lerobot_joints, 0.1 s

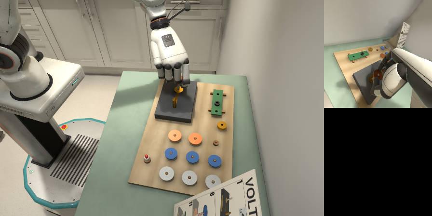R joints -26 21 101 -65 66 89, 654 141 91, 8 1 -100, 61 -79 4, 20, tips 24 38 155, 24 96 157, 9 63 96, -14 59 85, -30 57 77. Torso joints 501. Camera 829 -446 670, -25 59 -77, 94 33 -5
{"j1.pos": -26.0, "j2.pos": 20.5, "j3.pos": 101.4, "j4.pos": -65.4, "j5.pos": 65.9, "j6.pos": 88.8, "grip.pos": 14, "thumb_x.pos": 24.2, "thumb_y.pos": 38.3, "thumb_z.pos": 154.6, "index_x.pos": 24.0, "index_y.pos": 95.6, "index_z.pos": 156.7, "middle_x.pos": 8.7, "middle_y.pos": 62.8, "middle_z.pos": 95.5, "ring_x.pos": -13.8, "ring_y.pos": 59.1, "ring_z.pos": 85.3, "little_x.pos": -30.0, "little_y.pos": 57.3, "little_z.pos": 76.8, "t1.pos": 501.1}

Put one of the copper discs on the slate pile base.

{"j1.pos": -25.8, "j2.pos": 21.0, "j3.pos": 104.0, "j4.pos": -66.3, "j5.pos": 61.6, "j6.pos": 93.8, "grip.pos": 12, "thumb_x.pos": 24.2, "thumb_y.pos": 40.5, "thumb_z.pos": 154.5, "index_x.pos": 24.4, "index_y.pos": 93.6, "index_z.pos": 155.8, "middle_x.pos": 8.7, "middle_y.pos": 62.8, "middle_z.pos": 94.8, "ring_x.pos": -13.9, "ring_y.pos": 59.2, "ring_z.pos": 85.5, "little_x.pos": -30.4, "little_y.pos": 57.6, "little_z.pos": 76.4, "t1.pos": 501.0}
